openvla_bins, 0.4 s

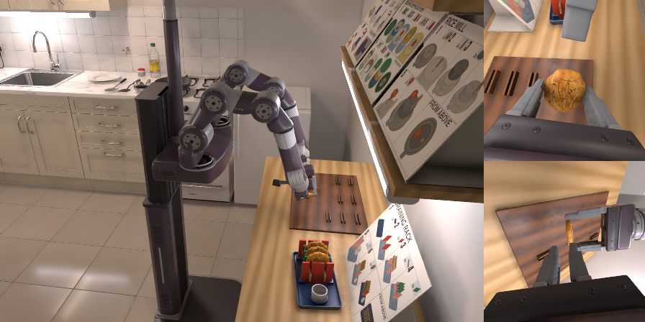R 249 129 1590, 27 34 90, -6 -93 37, 20. L 269 141 1679, 6 96 -29, -96 14 25, 68. Base. Camera 998, 0 -89 -46

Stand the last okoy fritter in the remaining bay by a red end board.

128 124 135 132 128 127 53 126 130 121 123 129 128 183 128 128 128
